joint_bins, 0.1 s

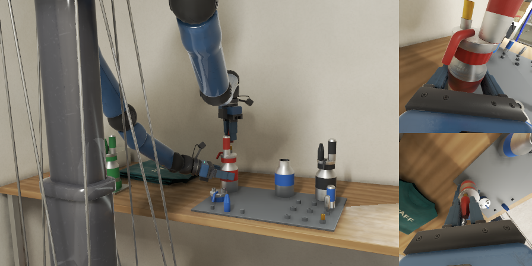R joints -19 45 55 0 -100 -135, 651 -22 1060, 1 0 -100, -44 -90 0, 22. L joints -9 24 32 104 -44 57, 633 -23 915, 58 -77 -26, -80 -60 0, 71. Torso joints 830. Base. Camera -774 -730 1338, 85 51 -16, 51 -86 -3

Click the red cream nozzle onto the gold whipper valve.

128 128 128 128 128 128 30 128 128 128 128 128 128 162 128 128 128 128
